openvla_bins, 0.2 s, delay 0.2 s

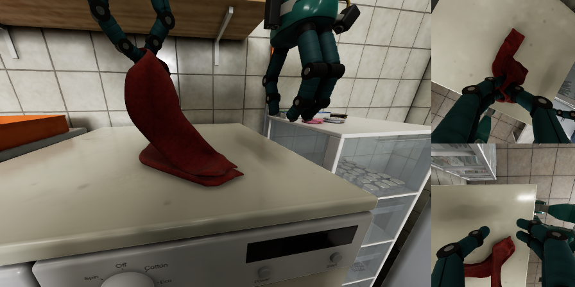R 110 -56 223, 1 95 31, 20 30 -93, 45, tips 0 -32 146, 12 31 147, -12 30 146. L -106 -129 203, -4 83 55, 80 -30 51, 0, tips 0 9 145, 12 -3 147, -12 -3 146. Base. Head -10 18. Camera 119, 0 -95 -31

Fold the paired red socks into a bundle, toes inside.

128 128 128 128 128 128 91 128 128 128 128 128 128 128 128 128 118 138 141 124 131 129 0 128 128 128 128 128 128 128 128 128 128 128 128 128 128
